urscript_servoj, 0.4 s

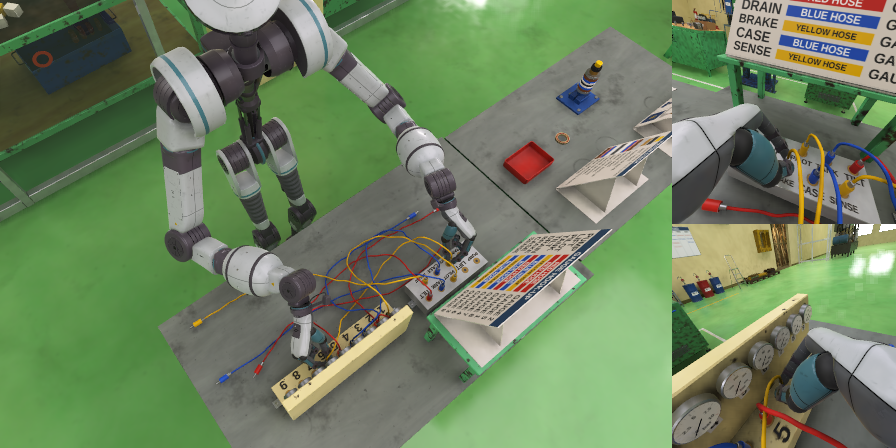R joints 22 24 -19 105 -9 -78 106, 718 -277 87, 57 26 -78, 35 -94 -5, 0, tips 24 46 152, 25 69 153, 9 55 79. L joints 21 34 -17 103 26 -57 70, 709 260 86, 29 -54 -79, -85 -53 5, 0, tips 25 -48 152, 29 -70 154, 9 -56 79. Torso joints 564. Base. Camera 1021 -468 1580, -38 30 -88, 62 78 0
servoj([0.3828, 0.4245, -0.3402, 1.8408, -0.1613, -1.3655, 1.8583]) # right
rq_move(255) # right
set_thumb([0.024, 0.046, 0.152]) # right
set_index([0.025, 0.069, 0.153]) # right
set_middle([0.009, 0.055, 0.079]) # right
servoj([0.3607, 0.6009, -0.2891, 1.8055, 0.4551, -0.9885, 1.2146]) # left
rq_move(255) # left
set_thumb([0.025, -0.048, 0.152]) # left
set_index([0.029, -0.070, 0.154]) # left
set_middle([0.009, -0.056, 0.079]) # left
set_torso([0.564])
set_base([0.000, 0.000, 0.0000])

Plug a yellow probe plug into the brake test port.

servoj([0.3729, 0.4590, -0.3255, 1.9348, -0.1270, -1.4431, 1.8458]) # right
rq_move(223) # right
set_thumb([0.021, 0.032, 0.153]) # right
set_index([0.022, 0.084, 0.155]) # right
set_middle([0.009, 0.054, 0.090]) # right
servoj([0.3573, 0.6536, -0.2623, 1.8734, 0.4955, -1.0357, 1.2292]) # left
rq_move(224) # left
set_thumb([0.021, -0.032, 0.153]) # left
set_index([0.024, -0.084, 0.155]) # left
set_middle([0.009, -0.054, 0.092]) # left
set_torso([0.560])
set_base([0.000, 0.000, -0.0003])
